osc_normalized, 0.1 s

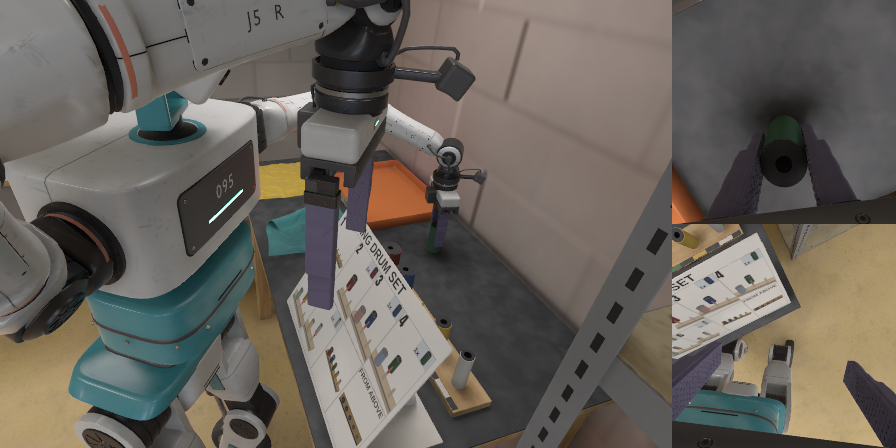R 355 -113 438, 0 0 -100, 0 -100 0, 128. L 472 537 53, 5 2 -100, 33 -94 0, 37. Base. Camera 440 -461 714, -21 81 -55, 96 28 5

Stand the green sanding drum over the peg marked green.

[0.000, 0.000, 0.000, 0.000, 0.000, 0.000, -1.00, 0.001, -0.024, 0.117, 0.000, 0.000, -0.066, 0.53, 0.000, 0.000, 0.000]
